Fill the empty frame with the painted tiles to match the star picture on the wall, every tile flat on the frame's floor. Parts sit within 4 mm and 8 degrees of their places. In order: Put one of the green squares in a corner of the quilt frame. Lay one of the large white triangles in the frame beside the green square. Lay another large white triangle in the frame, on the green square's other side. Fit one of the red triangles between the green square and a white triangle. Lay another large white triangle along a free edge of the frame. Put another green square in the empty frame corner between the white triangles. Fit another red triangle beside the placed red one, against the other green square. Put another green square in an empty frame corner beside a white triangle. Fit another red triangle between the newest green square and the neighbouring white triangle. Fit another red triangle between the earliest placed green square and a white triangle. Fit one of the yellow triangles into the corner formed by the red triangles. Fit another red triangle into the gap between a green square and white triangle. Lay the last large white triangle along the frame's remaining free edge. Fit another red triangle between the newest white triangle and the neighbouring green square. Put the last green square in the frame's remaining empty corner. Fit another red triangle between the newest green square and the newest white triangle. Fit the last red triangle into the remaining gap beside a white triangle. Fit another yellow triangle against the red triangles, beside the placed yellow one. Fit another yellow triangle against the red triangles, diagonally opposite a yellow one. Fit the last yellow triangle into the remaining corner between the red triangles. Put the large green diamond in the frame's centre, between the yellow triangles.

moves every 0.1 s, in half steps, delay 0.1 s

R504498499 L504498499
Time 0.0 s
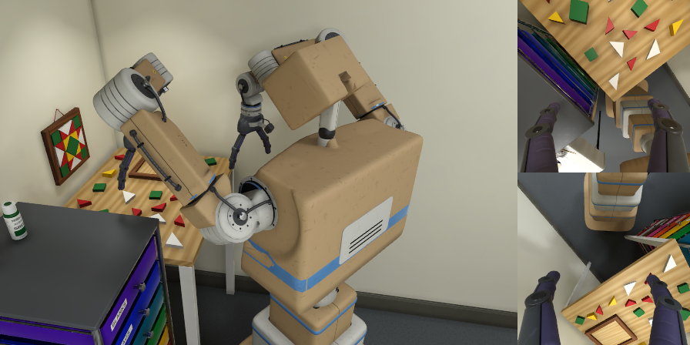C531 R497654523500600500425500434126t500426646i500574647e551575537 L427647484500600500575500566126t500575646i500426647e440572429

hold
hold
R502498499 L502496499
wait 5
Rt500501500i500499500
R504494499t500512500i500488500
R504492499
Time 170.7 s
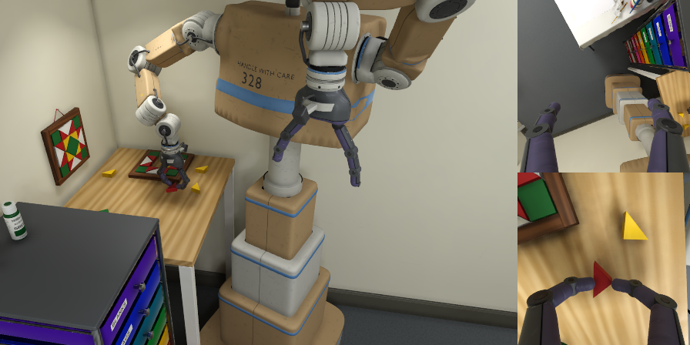C531 R430699548500600499585500448022t500480630i500518631e408604592 L525591404500600500415500553126t500575646i500426647e572520430

R444484582500582500500
R450494591500586500500
R457496598500590500500
R462496602499590503500
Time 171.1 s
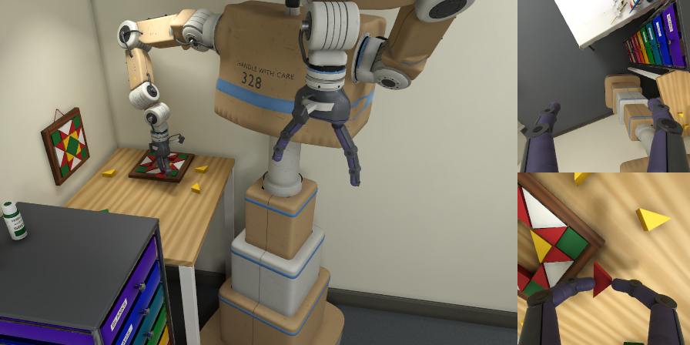C531 R418697566501600500541500409021t500480630i500518631e402584597 L525591404500600500415500553126t500575646i500426647e572520430

R468496605499588503500
R473496604498588501500
R475496607498592501500
R477498604498590501500
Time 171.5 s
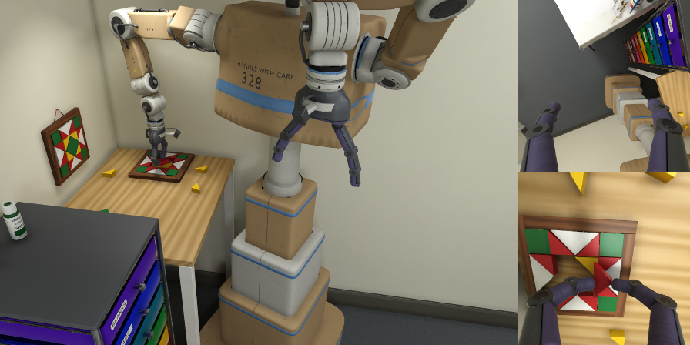C531 R411697588500600500477500403021t500480630i500518631e398572594 L525591404500600500415500553126t500575646i500426647e572520430

R480504600501586502500
R485510589501578502500
R490510564501558502500
R491508542500538500500
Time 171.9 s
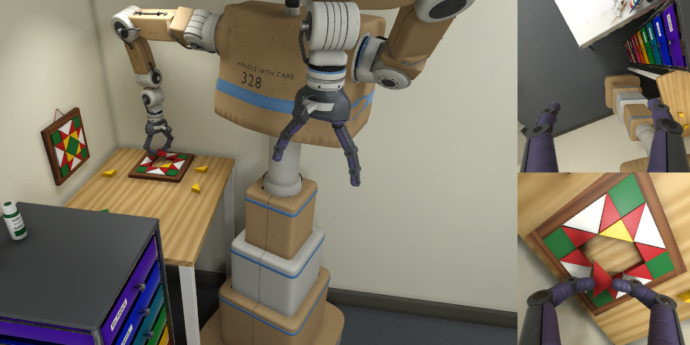C531 R407698608500600500426500433021t500480630i500518631e399573596 L525591404500600500415500553126t500575646i500426647e572520430

R495504518500518500500
hold
hold
hold
hold
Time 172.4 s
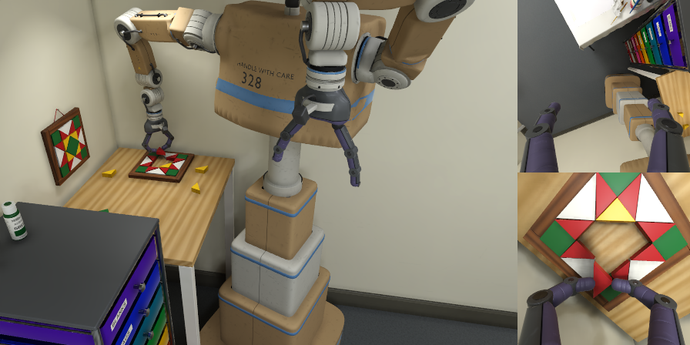C531 R406699611501600500419501442021t500480630i500518631e401575597 L525591404500600500415500553126t500575646i500426647e572520430

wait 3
R504496499
hold
R503498501
hold
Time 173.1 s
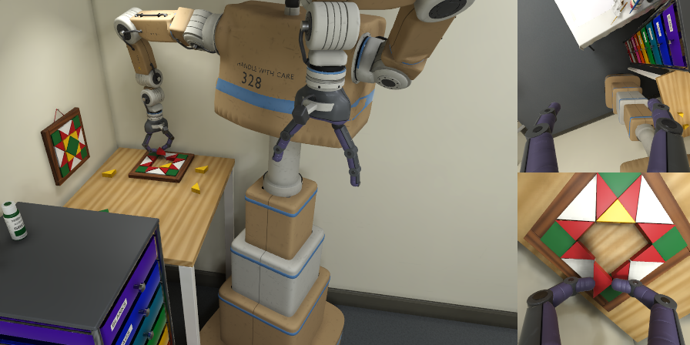C531 R406699611501600500419501442021t500480630i500518631e401575597 L525591404500600500415500553126t500575646i500426647e572520430

R502500499
R503502498
R503506498
R503508501
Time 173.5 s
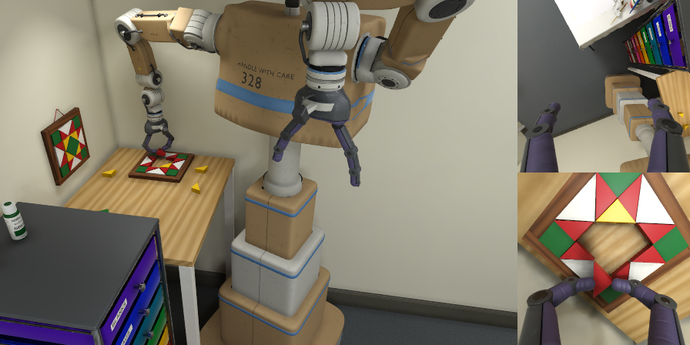C531 R406700611501600500419501442021t500480630i500518631e401575598 L525591404500600500415500553126t500575646i500426647e572520430

R503510501
R503510501
R503510501
R502508503
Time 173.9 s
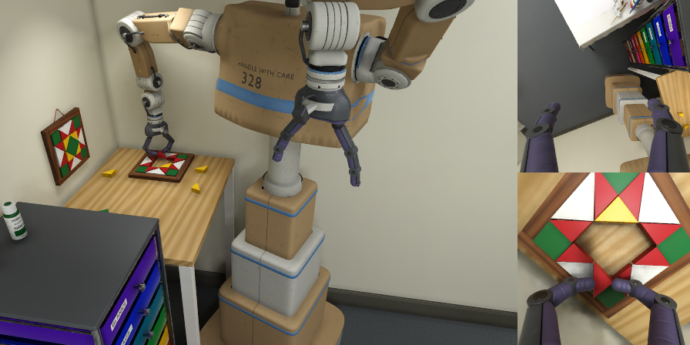C531 R406703610501600500419501442021t500480630i500518631e402577599 L525591404500600500415500553126t500575646i500426647e572520430

R502506506
R501502504
R501500502
R501498502
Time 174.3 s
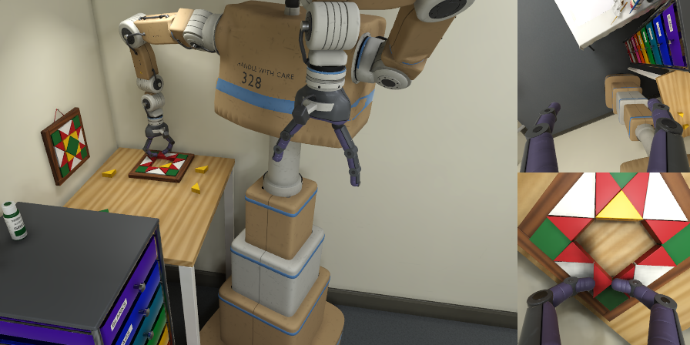C531 R406705611501600500419501442021t500480630i500518631e403579600 L525591404500600500415500553126t500575646i500426647e572520430

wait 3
Rt500503498i500496498
Rt500501500i500499500
Rt500498500i500502500
Rt500495500i500505500
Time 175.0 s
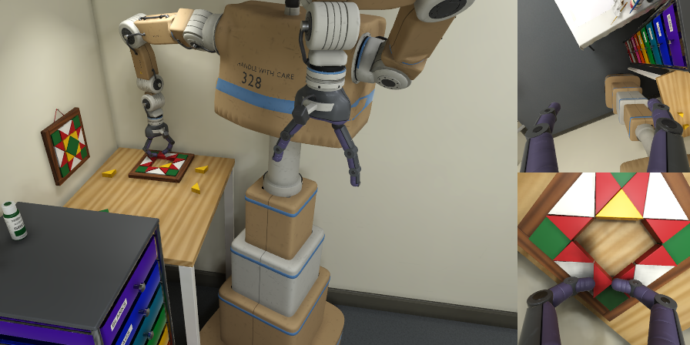C531 R406705611501600500419501442022t500480630i500518631e403579600 L525591404500600500415500553126t500575646i500426647e572520430

Rt500496500
hold
hold
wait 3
R503490501
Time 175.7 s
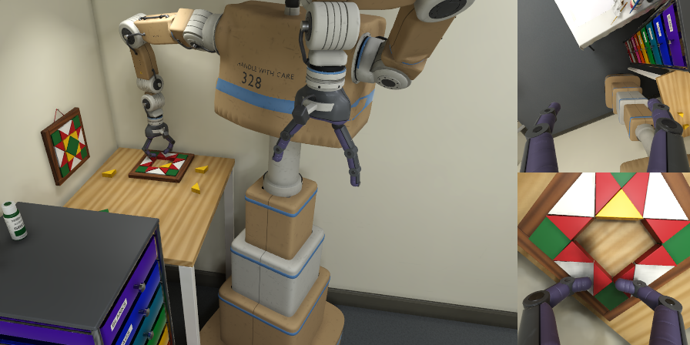C531 R406705611501600500419501442031t500476630i500523631e403579600 L525591404500600500415500553126t500575646i500426647e572520430

R503478501
R497468495498494501500
R486462490498482501500
R467468476500462500500
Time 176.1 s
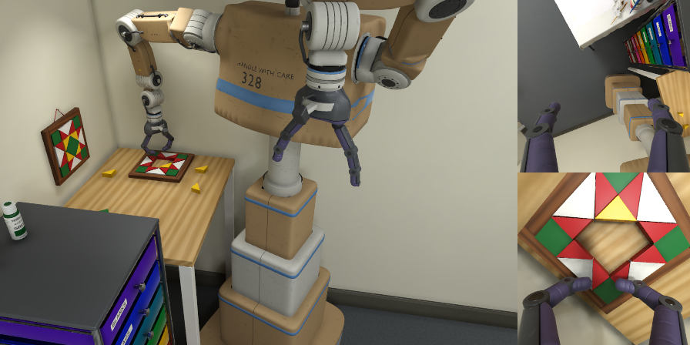C531 R405700611500600500421500439031t500476630i500523631e401576598 L525591404500600500415500553126t500575646i500426647e572520430

R444482455500436500500
R426494443500418500500
R416496438500410500500
R412496436500404500500
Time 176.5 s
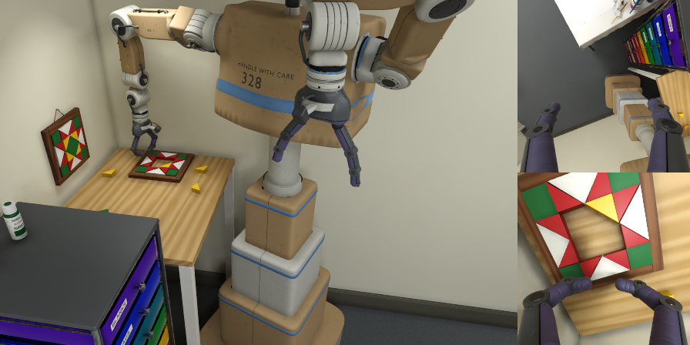C531 R392697601500600500458500409031t500476630i500523631e398571594 L525591404500600500415500553126t500575646i500426647e572520430

R411496434500402500500
R412502436501406502500
R415512441501410502500
R435516449503424501500
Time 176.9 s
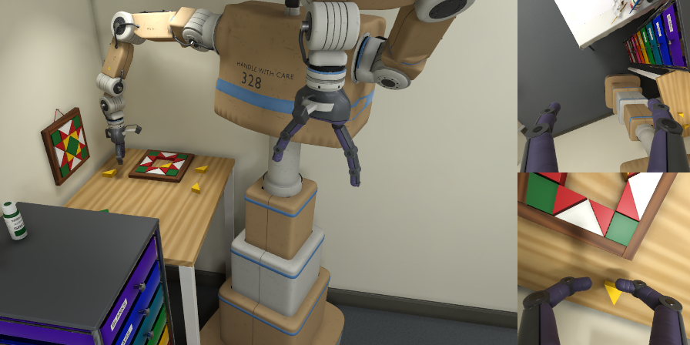C531 R372698587499600499526500404031t500476630i500523631e399576595 L525591404500600500415500553126t500575646i500426647e573520430

R464514464502450499500
R481508479502470499500
hold
hold
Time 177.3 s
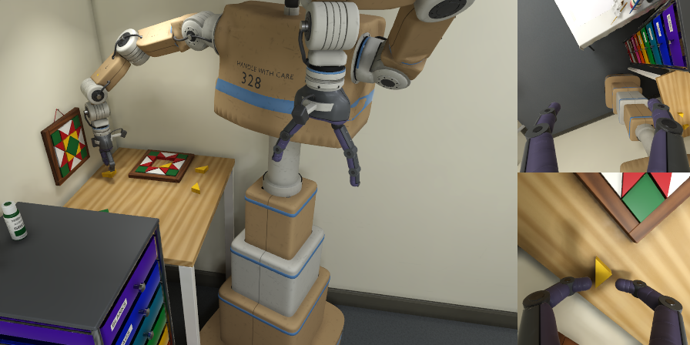C531 R364701580501600500556499417031t500476630i500523631e401591592 L525591404500600500415500553126t500575646i500426647e573520430

hold
R503496501
R503502501
R504510499
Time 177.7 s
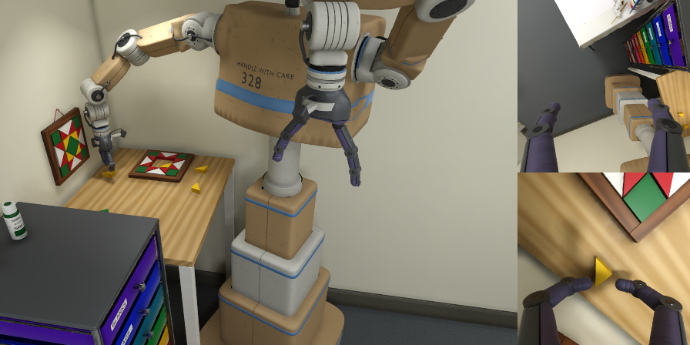C531 R364701580500600500556500417031t500476630i500523631e401591591 L525591404500600500415500553126t500575646i500426647e573520430

R506516501
R504520502
R503518501
R503510501
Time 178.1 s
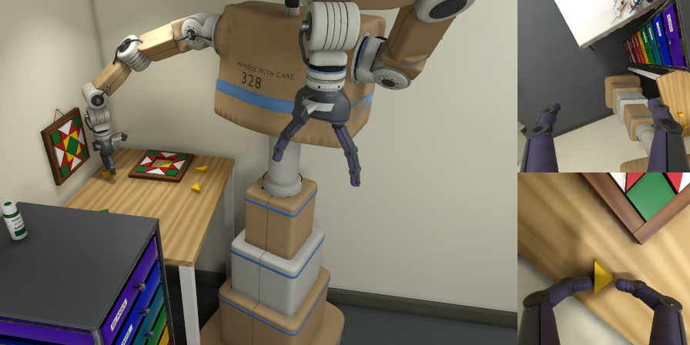C531 R364706580501600500556500417031t500476630i500523631e402595590 L525591404500600500415500553126t500575646i500426647e573520430

R503504501
hold
hold
R506496501
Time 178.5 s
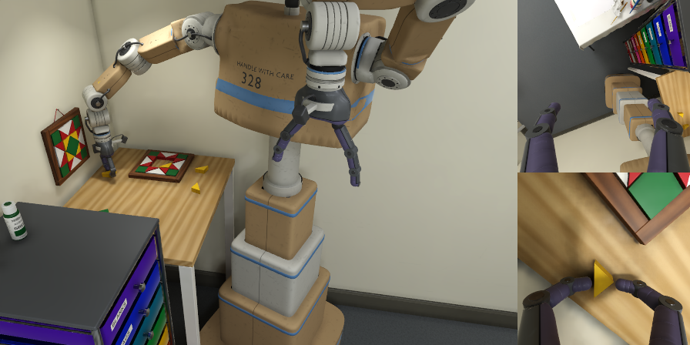C531 R364707580501600500556500417031t500476630i500523631e402597588 L525591404500600500415500553126t500575646i500426647e573520430

hold
hold
Rt500507500i500495500
hold
Ri500495500
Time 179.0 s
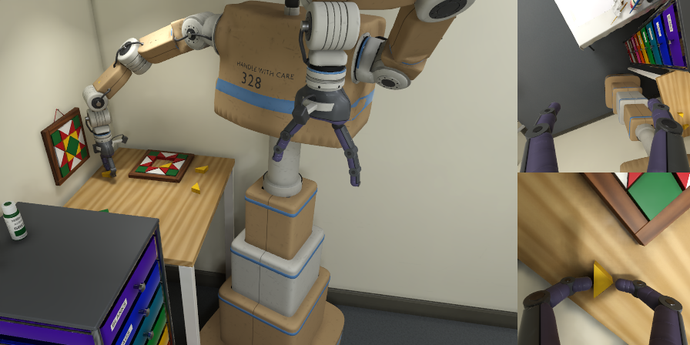C531 R364707580500600500556500417028t500477630i500522631e402597589 L525591404500600500415500553126t500575646i500426647e573520430

Rt500498499i500499499
Rt500500499i500496498
Rt500501498i500494497
R503490501t500503499
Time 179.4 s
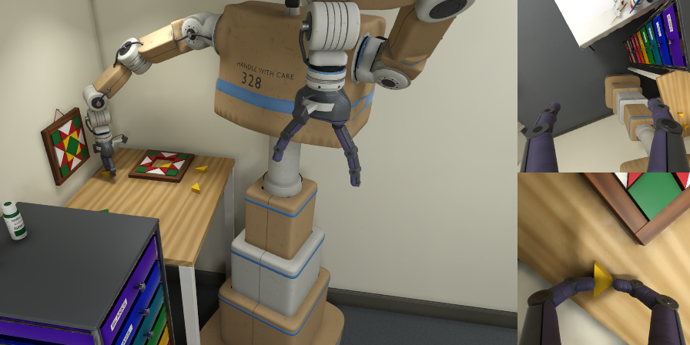C531 R364707580500600500556500417022t500480630i500519630e402597589 L525591404500600500415500553126t500575646i500426647e573520430

R503478501i500495498
R511462505498494501500t500504498i500494498
R522448512499482503500t500505498i500493498
R549450523501460502500i500492497
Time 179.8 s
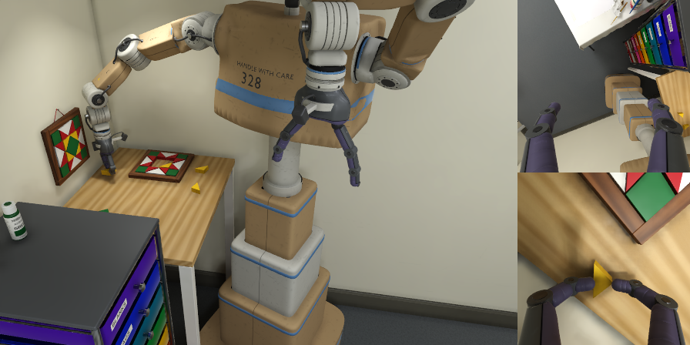C531 R365704581500600500558500418022t500480630i500518630e401593591 L524591404500600500415500553126t500575646i500426647e573520430

R580462534500436500500
R606478540498418497500t500506497i500491496
R622488547498404497500
R622494551499402498500
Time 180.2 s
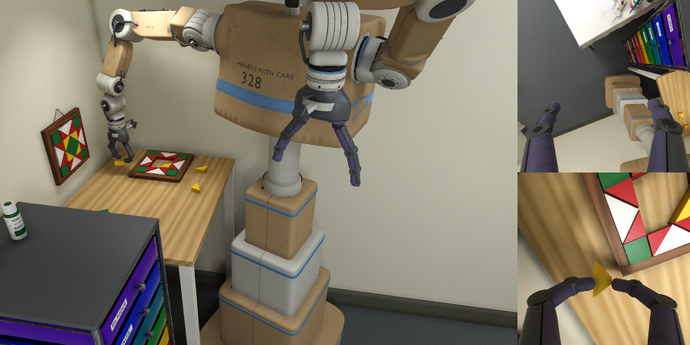C531 R380696587500600500586501450021t500480630i500518631e398572593 L525591404500600500415500553126t500575646i500426647e573520430

R622496554500402500500
R616500553500404500500
R609508553499408498500
R586512544497424499500
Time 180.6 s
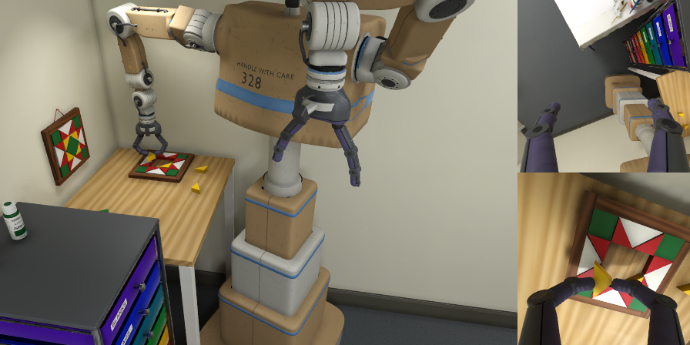C531 R405696598500600501598500519021t500480630i500518631e397570593 L525591404500600500415500553126t500575646i500426647e572520430

R561512524498448501500
R537508509500470500500
R516502502
hold
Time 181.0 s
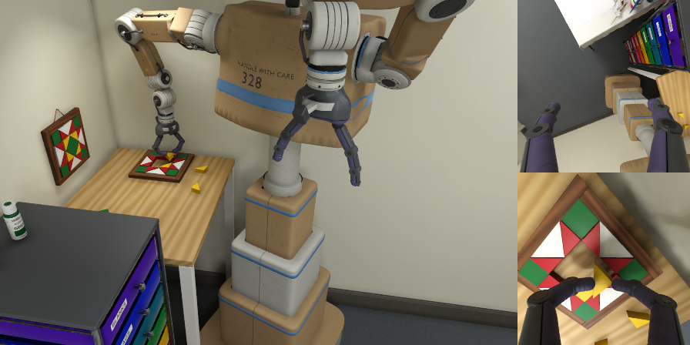C531 R418699604500600500582500557021t500480630i500518631e401575598 L525591404500600500415500553126t500575646i500426647e572520430

hold
hold
R502500503500496500500
R502504503500494500500
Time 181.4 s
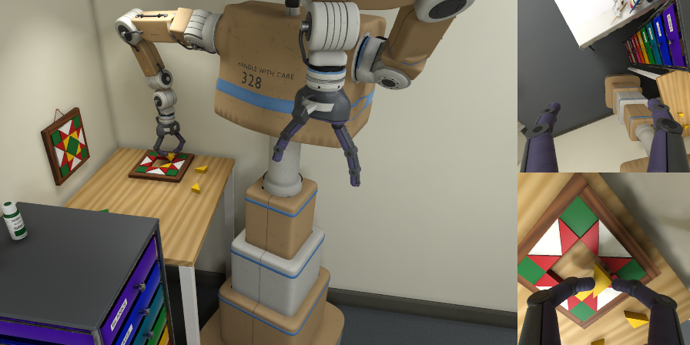C531 R418699604500600500582500558021t500480630i500518631e401576598 L525591404500600500415500553126t500575646i500426647e572520430

R502508503
R501510502
R503510501
R504510499
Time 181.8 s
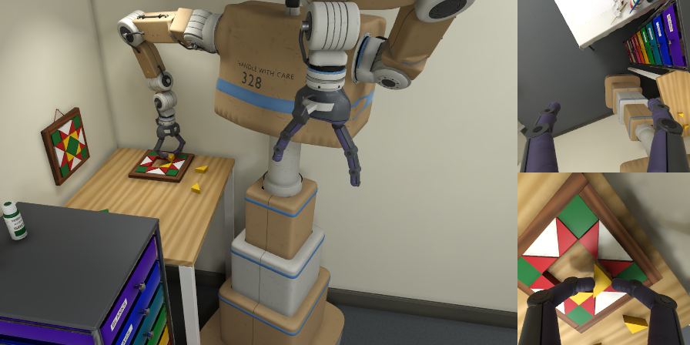C531 R418701604501600500580499560021t500480630i500518631e402577599 L525591404500600500415500553126t500575646i500426647e572520430

R504510499
R507510500500498500500
R507508503
R506504501
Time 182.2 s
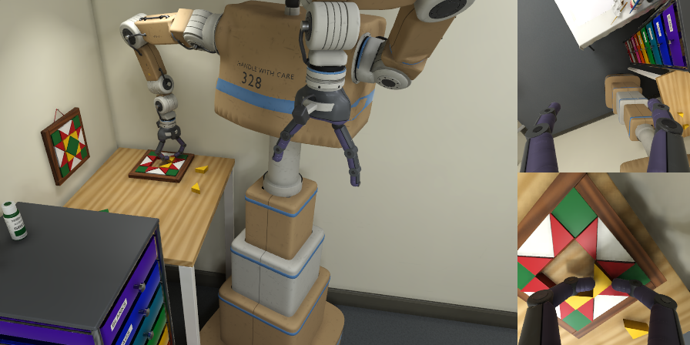C531 R419704604501600500580499560021t500480630i500518631e404579601 L525591404500600500415500553126t500575646i500426647e572520430

hold
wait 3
Rt500503499i500495498
Rt500501500i500499500
Rt500498500i500502500
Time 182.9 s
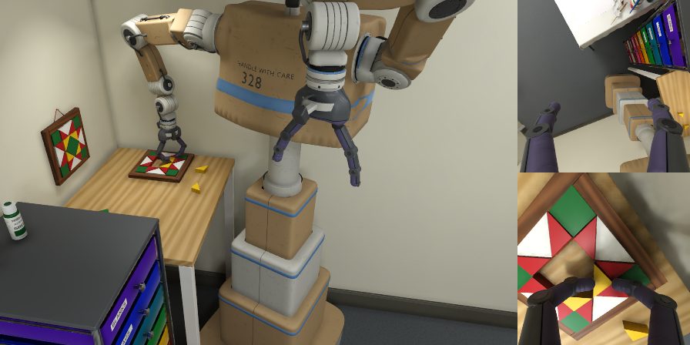C531 R419705604501600500580499560022t500480630i500518631e404580601 L525591404500600500415500553126t500575646i500426647e572520430

Rt500495500i500505500
Rt500496500
hold
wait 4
R503490501
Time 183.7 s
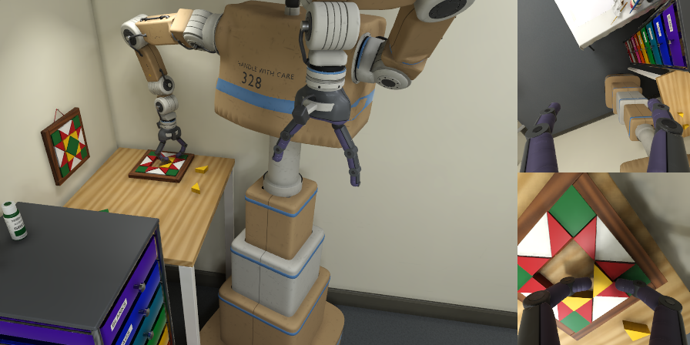C531 R419705604501600500580499560031t500476630i500523631e404580601 L525591404500600500415500553126t500575646i500426647e572520430

R503478501
R506468494501502502500
R513462484501504502500
R524468460498510501500
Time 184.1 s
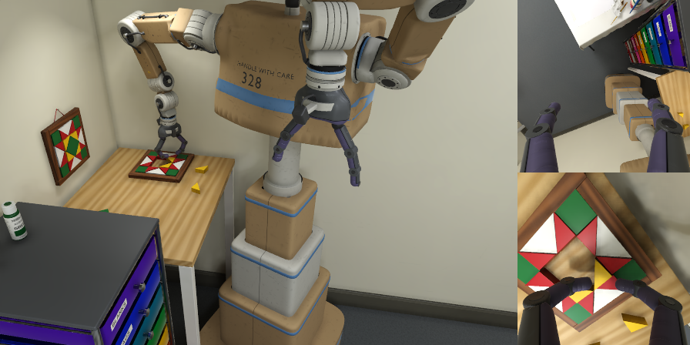C531 R420700603500600501580500560031t500476630i500523631e402577600 L525591404500600500415500553126t500575646i500426647e572520430

R540482433498516501500
R550494412500518500500
R556498403500520500500
R559498397500522500500
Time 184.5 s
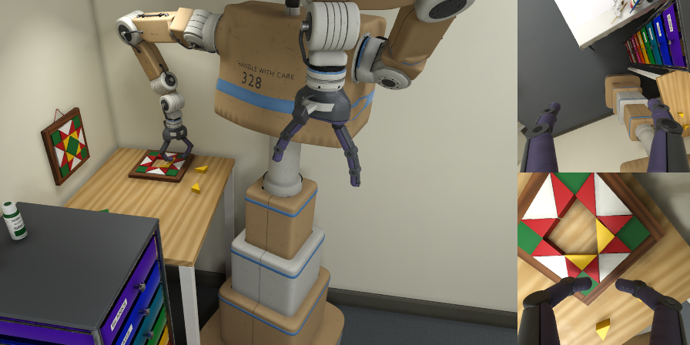C531 R428697589500600500587500550031t500476630i500523631e401577598 L525591404500600500415500553126t500575646i500426647e572520430

R560498395499522498500
R558502399499522498500
R558512407500520500500
R550518426500516500500
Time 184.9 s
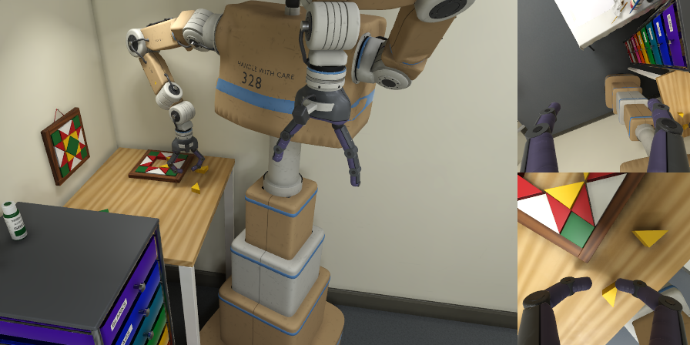C531 R440698567500600500594500535031t500476630i500523631e407589601 L525591404500600500415500553126t500575646i500426647e572520430

R539514450500512500500
R522508476
R512504492
hold
